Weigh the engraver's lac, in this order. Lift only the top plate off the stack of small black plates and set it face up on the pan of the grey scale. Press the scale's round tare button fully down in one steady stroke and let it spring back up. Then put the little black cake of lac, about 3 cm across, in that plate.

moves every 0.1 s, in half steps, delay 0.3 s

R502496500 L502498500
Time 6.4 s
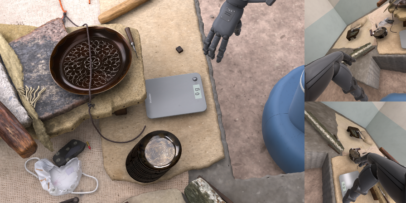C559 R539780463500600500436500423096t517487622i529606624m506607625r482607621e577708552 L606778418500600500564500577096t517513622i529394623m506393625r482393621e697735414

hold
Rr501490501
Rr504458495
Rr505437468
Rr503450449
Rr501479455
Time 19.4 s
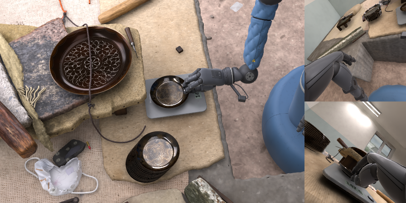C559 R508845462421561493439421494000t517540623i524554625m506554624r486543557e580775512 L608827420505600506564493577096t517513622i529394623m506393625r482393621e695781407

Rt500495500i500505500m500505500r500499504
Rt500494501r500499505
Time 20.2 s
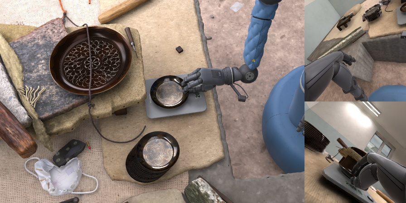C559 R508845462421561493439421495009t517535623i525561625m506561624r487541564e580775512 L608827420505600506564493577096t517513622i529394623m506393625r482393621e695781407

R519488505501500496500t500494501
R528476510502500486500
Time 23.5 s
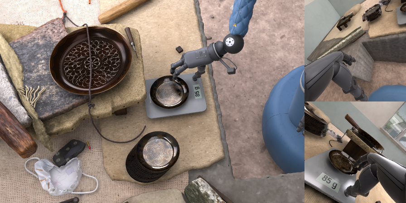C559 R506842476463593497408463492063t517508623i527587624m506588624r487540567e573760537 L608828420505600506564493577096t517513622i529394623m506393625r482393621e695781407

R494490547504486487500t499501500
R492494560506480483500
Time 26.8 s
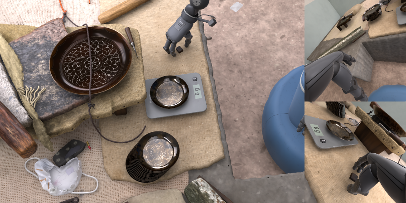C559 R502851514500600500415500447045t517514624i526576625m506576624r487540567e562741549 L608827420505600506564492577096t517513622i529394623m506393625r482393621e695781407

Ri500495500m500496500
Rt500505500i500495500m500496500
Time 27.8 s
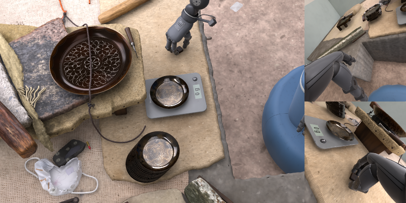C559 R502851514500600500415500447023t517524624i525564625m506564625r487540567e562741549 L608827420505600506564492577096t517513622i529394623m506393625r482393621e695781407

R503446504t501508498i500495498m500497498r500500499
R500438500t502514497i500494498m500495498r500500497
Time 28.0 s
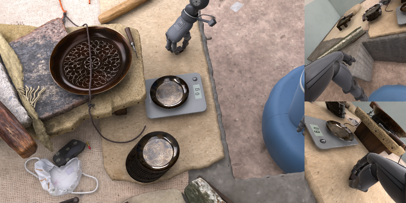C559 R502851514500600500415500447019t517526624i525562626m506562625r487540567e562741548 L608827420505600506564492577096t517513622i529394623m506393625r482393621e695781407

R502448500t502517495i499492497m500494497
R502468498t502516496r500500497
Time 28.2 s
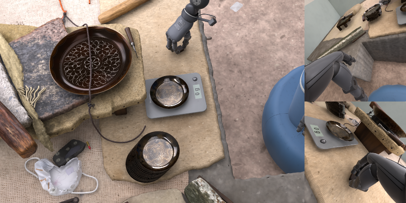C559 R502847514500600500415500447018t516526624i525560625m506561625r487540567e559734551 L607827420505600506564492577096t517513622i529394623m506393625r482393621e695781407

Rr500500497
Rr500500497
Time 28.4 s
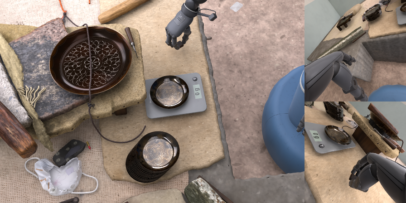C559 R502841514500600500415500447016t517527624i525560625m506560625r487540565e557728553 L608827420505600506564492577096t517513622i529394624m506393625r482393621e695781407

Rr500500497
R502496502
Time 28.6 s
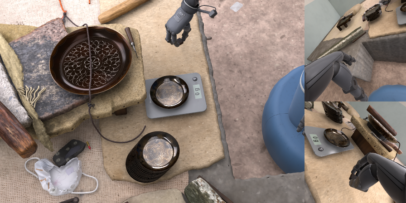C559 R502838514500600500415500447016t517528624i525560625m506561624r487540563e556726553 L608827420505600506564492577096t517513622i529394623m506393625r482393621e695781407

Rr500501497
R500496486
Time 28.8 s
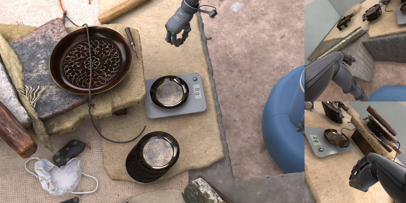C559 R502838514500600500415500447016t517528624i525560625m506561624r487541561e556726553 L608827420505600506564492577096t517513622i529394623m506393625r482393621e695781407

R495496460
R487496437m500494498r500501499
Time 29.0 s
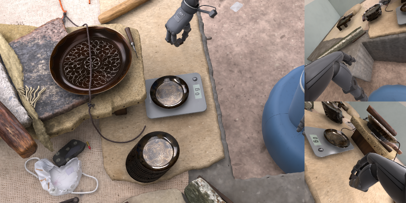C559 R502838514500600500415500447016t517528624i525560625m506561624r487541560e556726553 L608827420505600506564492577096t517513622i529394623m506393625r482393621e695781407

R485496419
R482494412
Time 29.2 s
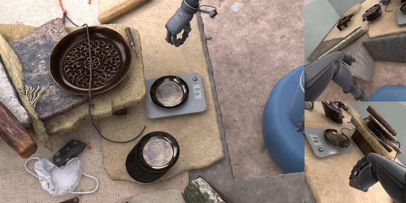C559 R502838513500600500415500447016t517528624i525560625m506560624r487541558e555726552 L608827420505600506564492577096t517513622i529394623m506393625r482393621e695781407

R481492410
R485494407
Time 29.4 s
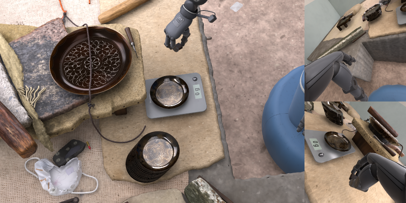C559 R500839504500600500415500447016t517528624i525560625m506561625r487542557e546725546 L608827420505600506564492577096t517513622i529394623m506393625r482393621e695781407

R485494405
R485494409
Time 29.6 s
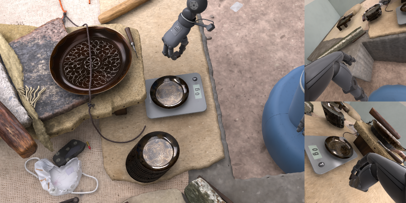C559 R498838494500600500415500447016t517528624i525560625m506561625r487542557e541726541 L608827420505600506564492577096t517513622i529394623m506393625r482393621e695781407

R485494419
R489498433
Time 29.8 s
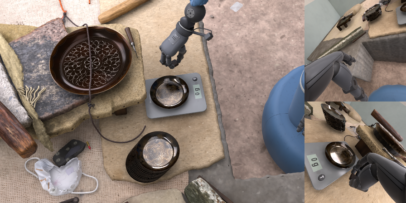C559 R496838484500600500415500447016t517528624i525560625m506561625r487542557e539729537 L608827420505600506564493577096t517513622i529394623m506393625r482393621e695781407

R491502451
R495510466
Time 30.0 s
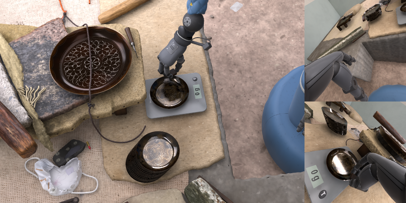C559 R494838476500600500415500447016t517528624i525560625m506561625r487542557e538731535 L608827420505600506564492577096t517513622i529394623m506393625r482393621e695781407

R497516478
R498522484
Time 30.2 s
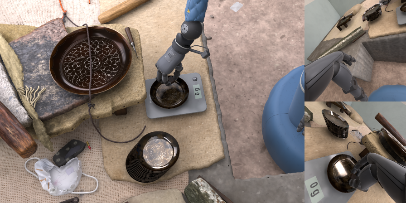C559 R493838468500600500415500447016t517528624i525560625m506561625r487542557e537734531 L608827420505600506564492577096t517513622i529394623m506393625r482393621e695781407

R499524492
R501518496
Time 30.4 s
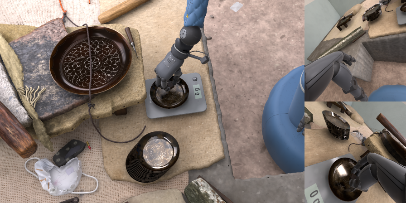C559 R492840464500600500415500447016t517528624i525560625m506561625r487542557e537738527 L608827420505600506564492577096t517513622i529394623m506393625r482393621e695781407

R502506500
hold
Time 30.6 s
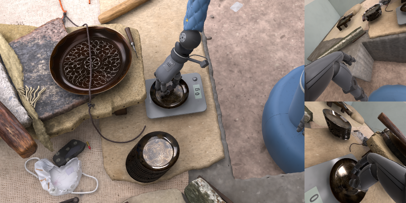C559 R491843462500600500415500447016t517528624i525560625m506561625r487542557e538741525 L608827420505600506564492577096t517513622i529394623m506393625r482393621e695781407

hold
Rt501508498i500496499m500497499
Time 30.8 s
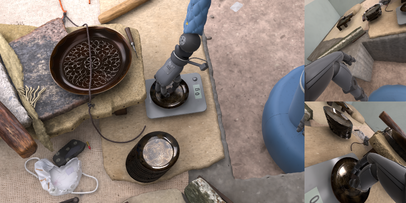C559 R491845462500600500415500447016t517528624i525560625m506561625r487542557e538742525 L608827420505600506564492577096t517513622i529394623m506393625r482393621e695781407

Rt500501500i500500501m500499500
Rt500499500i500501500m500501500
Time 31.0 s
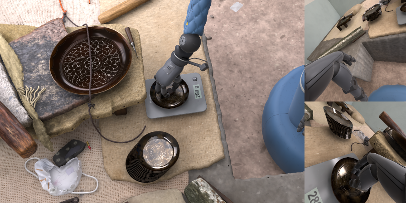C559 R491845462500600500415500447016t516528624i525560625m506561625r487542557e538742525 L608827420505600506564492577096t517513622i529394623m506393625r482393621e695781407

R502500502t500499500i500502500m500502500
Rt500499500i500503500m500503500
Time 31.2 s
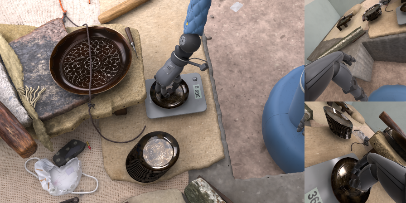C559 R491845462500600500415500447017t516527624i525560625m506561625r487542557e538742525 L608827420505600506564492577096t517513622i529394623m506393625r482393621e695781407

Rt500498500i500504500m500503500
Rt501492500i501513500m500509500r500499503
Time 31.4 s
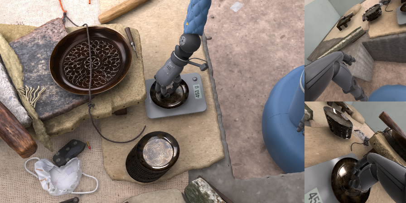C559 R491845462500600500415500447019t516526624i525560625m506562625r487542557e538742525 L608827420505600506564492577096t517513622i529394623m506393625r482393621e695781407

Rt501488499i502517499m500511500r500498506
Rt501488499i502516499r500498506
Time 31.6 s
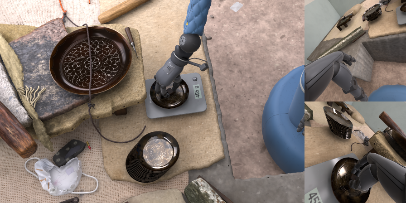C559 R491845462500600500415500447021t516525624i525562625m506563625r487542557e538742525 L608827420505600506564492577096t517513622i529394623m506393625r482393621e695781407

Ri501510499m500505500r500499505
Rt500499500i500503500m500504500r500500504
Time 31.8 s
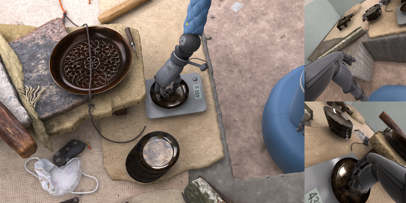C559 R491845462500600500415500447030t516522624i525568625m506568625r487542559e538742525 L608827420505600506564492577096t517513622i529394623m506393625r482393621e695781407

Rt500505500i500496500
Rt500506501i499494501
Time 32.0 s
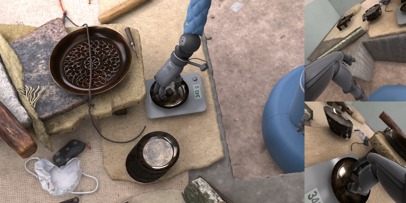C559 R491845462500600500415500447043t517515623i526577624m506572624r487540562e538742525 L608827420505600506564492577096t517513622i529394623m506393625r482393621e695781407

Rt500505500i500499500m500499500
Rt500509499i500498500m500495499r500500498
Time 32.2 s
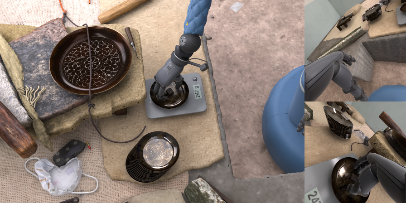C559 R491845462500600500415500447048t517513623i527581624m506574624r487540566e538742525 L608827420505600506564492577096t517513622i529394623m506393625r482393621e695781407

Rt501514498i500496500m500493499r500500497
R502484502i500495500r500500497
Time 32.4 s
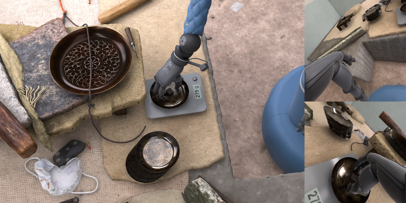C559 R491845462500600500415500447044t517516623i526577624m506575624r487540566e538742525 L608827420505600506564492577096t517513622i529394623m506393625r482393621e695781407

R504458501t500495501i500498500m500504501r500500502
R512436502499498504500
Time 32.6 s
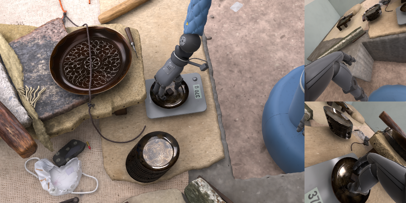C559 R491845462500600500415500447037t517521623i526577624m506572624r487540565e538742525 L608827420505600506564492577096t517513622i529394623m506393625r482393621e695781407

R525430505495498509500
R537428505490500516500
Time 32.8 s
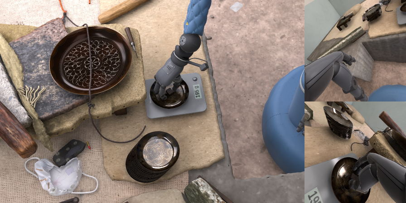C559 R491843462500600500415500447026t518529622i526573624m506569623r487540564e537739527 L608827420505600506564492577096t517513622i529394623m506393625r482393621e695781407

R547424506489500520500e503448540
R549428505488500518500e498448529
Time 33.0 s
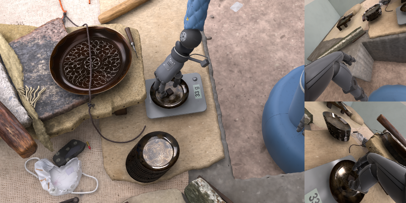C559 R493836463498600499416498446037t517521623i526574624m506574624r487540566e537734531 L608827420505600506564492577096t517513622i529394623m506393625r482393621e695781407

R539442505490500514500e497458519
R525464503493500509500e497474508
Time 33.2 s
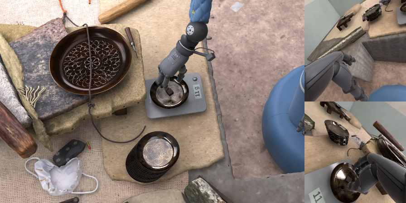C559 R496830463493600496416492446038t517519624i526574624m506574624r487540566e537732534 L608827420505600506564492577096t517513622i529394623m506393625r482393621e695781407

R510484501
L500498502
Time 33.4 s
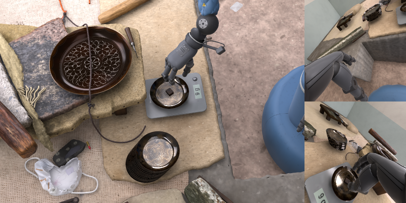C559 R502820463485599491417483447039t517519624i526574624m506575624r487540566e537723538 L608827420505600506564492577096t517513622i529394623m506393625r482393621e695781407

hold
hold
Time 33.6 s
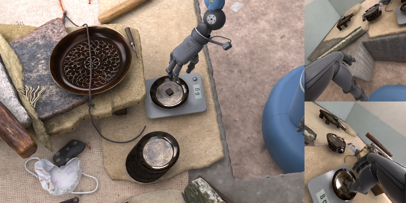C559 R504818463483598490417480447039t517519624i526574624m506575624r487540566e537722538 L608827420505600506564492577096t517513622i529394623m506393625r482393621e695781407

hold
hold
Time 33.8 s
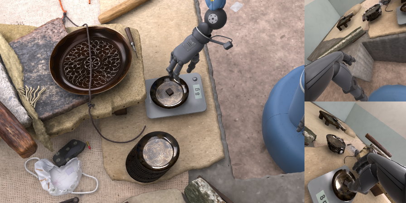C559 R504818463482598489417479447039t517519624i526574624m506575624r487540566e537722538 L607827420505600506564492577096t517513622i529394623m506393625r482393621e695781407

R502496502
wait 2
R502498502
hold
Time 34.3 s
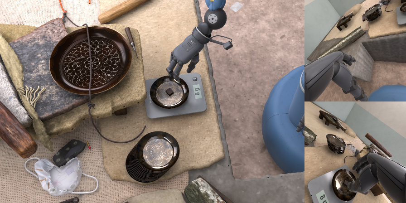C559 R504818463483598489417479447039t517519624i526574624m506575624r487540566e537722538 L607827420505600506564492577096t517513622i529394623m506393625r482393621e695781407

hold
hold
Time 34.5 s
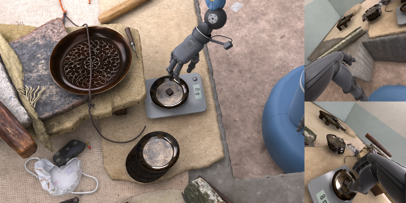C559 R504818464482598489417479447039t517519624i526574624m506575624r487540566e537722538 L607827420505600506564492577096t517513622i529394623m506393625r482393621e695781407

hold
hold
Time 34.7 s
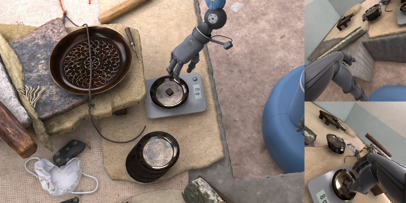C559 R504818464483598489417479447039t517519624i526574624m506575624r487540566e537722538 L607827420505600506564492577096t517513622i529394623m506393625r482393621e695781407

hold
hold
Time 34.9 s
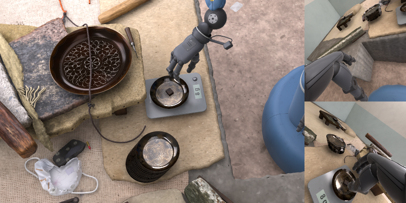C559 R504818464483598489417480447039t517519624i526574624m506575624r487540566e537722538 L607827420505600506564492577096t517513622i529394623m506393625r482393621e695781407

hold
hold
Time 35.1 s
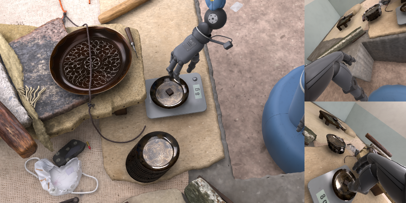C559 R504818464483598489417480447039t517519624i526574624m506575624r487540566e537722538 L607827420505600506564492577096t517513622i529394623m506393625r482393621e695781407

done
